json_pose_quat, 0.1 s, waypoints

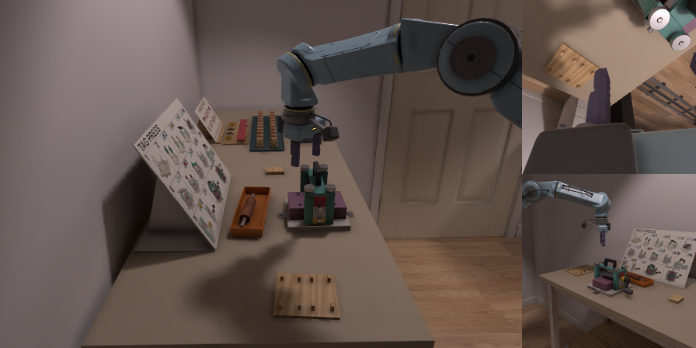R 733 101 209, 2 2 -100, 26 -96 -1, 72. Base. Camera 127 605 529, 76 -51 -41, -57 -82 -3
{"arm": {"position": [0.733, 0.101, 0.209], "rotation": [0.007, -0.991, -0.133, -0.013], "gripper": 0.072}, "base": [0.000, 0.000, 0.000]}

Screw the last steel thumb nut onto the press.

{"arm": {"position": [0.726, 0.113, 0.204], "rotation": [0.006, -0.991, -0.133, 0.000], "gripper": 0.071}}
